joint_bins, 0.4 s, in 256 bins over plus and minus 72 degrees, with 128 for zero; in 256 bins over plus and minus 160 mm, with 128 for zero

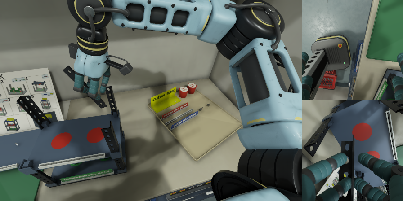R joints 119 37 -93 103 -71 83 111, 466 -65 1229, 22 20 -96, -73 69 -2, 14, tips 19 -15 131, 19 15 131, -19 7 128, -19 -7 128. L joints 100 101 -88 123 -81 100 14, 331 405 1105, -2 -8 -100, 99 -17 0, 112, tips 19 67 131, 19 -66 131, -19 -66 131, -19 66 131. Torso joints 782. Base. Head -32 44. Camera 123 -42 1486, 61 -38 -70, -53 -85 0

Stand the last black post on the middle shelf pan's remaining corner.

118 112 126 130 109 95 133 32 128 128 128 128 128 128 128 128 128 128 128 128 128 128 128 128 128 128 128 255 128 128 128 128 128 128 128 128 128 128 128 128 129 128 128 128 128 128
